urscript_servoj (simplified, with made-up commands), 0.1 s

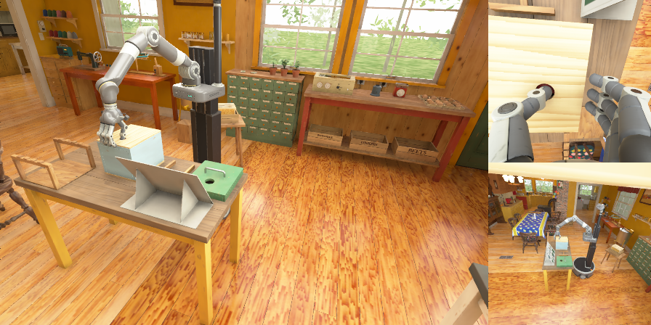R joints 0 50 6 79 -21 56 -18, 723 53 226, 5 1 -100, 98 20 5, 66, tips 0 -46 176, 30 44 178, 0 44 178, -30 44 178. Torso joints 865. Base. Camera 1463 1311 844, -75 -44 -49, -53 85 4
servoj([-0.0076, 0.8761, 0.1121, 1.3839, -0.3735, 0.9772, -0.3135])
rq_move(144)
set_thumb([0.000, -0.046, 0.176])
set_index([0.030, 0.044, 0.178])
set_middle([0.000, 0.044, 0.178])
set_ring([-0.030, 0.044, 0.178])
set_torso([0.865])
set_base([0.000, 0.000, 0.0000])

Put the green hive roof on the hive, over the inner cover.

servoj([-0.0075, 0.8684, 0.1123, 1.3844, -0.3748, 0.9856, -0.3167])
rq_move(142)
set_base([0.000, 0.000, 0.0002])
